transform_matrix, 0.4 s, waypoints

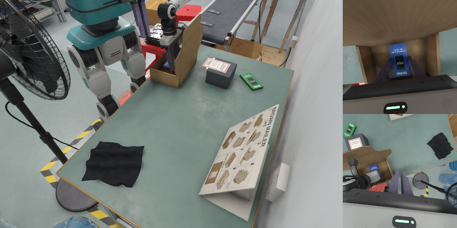R 373 -13 990, 30 -4 -95, -12 -99 0, 9. L 367 156 761, 16 6 -99, 35 -94 0, 57. Base. Camera 990 -460 1390, -48 45 -75, 69 73 0
right matrix: 0.946 -0.124 0.301 0.373 -0.119 -0.992 -0.037 -0.013 0.303 -0.001 -0.953 0.990; gripper: 0.009
left matrix: 0.922 0.351 0.160 0.367 0.346 -0.936 0.061 0.156 0.172 -0.001 -0.985 0.761; gripper: 0.057
base: 0.000 0.000 0.000

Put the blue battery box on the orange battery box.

right matrix: 0.946 -0.124 0.300 0.373 -0.119 -0.992 -0.036 -0.014 0.303 -0.002 -0.953 0.990; gripper: 0.010
left matrix: 0.919 0.358 0.162 0.367 0.353 -0.934 0.060 0.156 0.173 0.003 -0.985 0.752; gripper: 0.076
